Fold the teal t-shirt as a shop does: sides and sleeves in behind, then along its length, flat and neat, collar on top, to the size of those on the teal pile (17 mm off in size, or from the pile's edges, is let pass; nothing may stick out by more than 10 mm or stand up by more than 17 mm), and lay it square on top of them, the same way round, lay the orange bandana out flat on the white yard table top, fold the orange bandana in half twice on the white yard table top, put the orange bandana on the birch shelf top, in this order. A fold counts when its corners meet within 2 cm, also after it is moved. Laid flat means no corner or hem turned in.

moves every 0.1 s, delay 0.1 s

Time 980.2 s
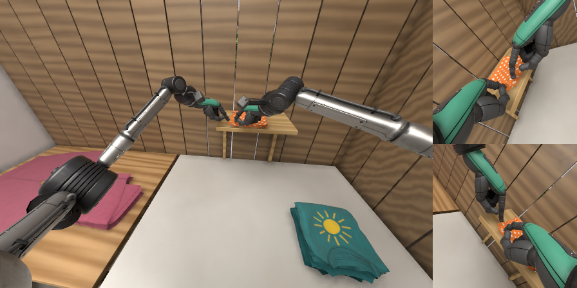C531 R526553373492597524472474592000t533578595i529610621m505541564r490537559l478538554e595529278 L497553385519597515426524438000t533422595i528394624m505459564r490463559l478463555e428551302

R499501499 L501501500
R499503500 L501503500
R499506500 L501505500
R499507500 L501505500
R499507500 L502505499
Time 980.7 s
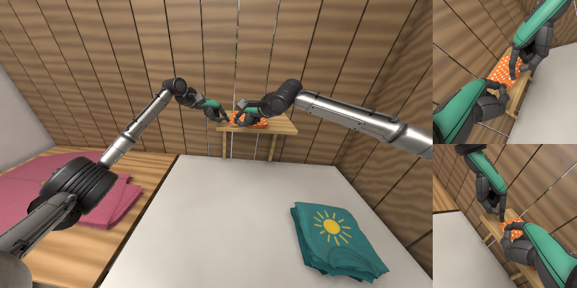C531 R526555373492597524472474592000t533578595i529610621m505541564r490537559l478538554e595529278 L498554385519597515426524438000t533422595i528394624m505459564r490463559l478463555e428552302

R499505500 L502504499
R499504500 L501503500
R499503500 L501502500e498498499
Li501496497
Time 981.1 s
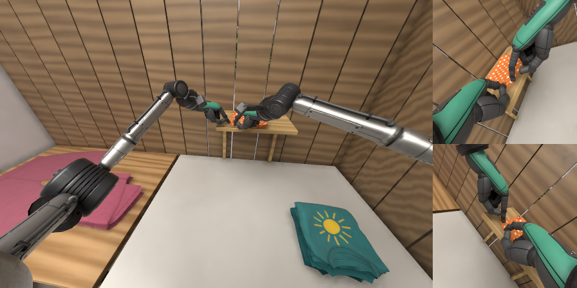C531 R526557373492597525472474592000t533578595i529610621m505541564r490537559l478538554e595531278 L498556385519597515426524438000t533422595i528394624m505459564r490463559l478463555e428553302

Li501496497
L500501500500500501500i501496496
Li501496496
Li500500497
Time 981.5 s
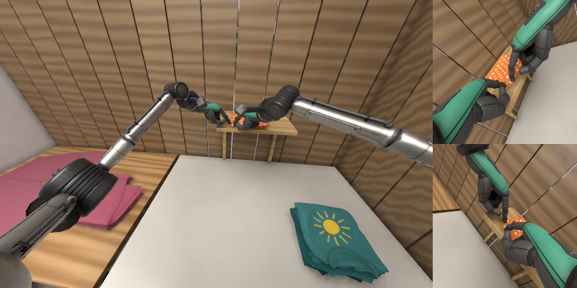C531 R526558373492597525472474592000t533578595i529610621m505541564r490537559l478538554e595531279 L498557386519597515426524438000t533422595i529391622m505459564r490463559l478463555e428552302

Li500499499
Li500500501
R500501500
R500502501i500499501
hold
R500501501i500498501
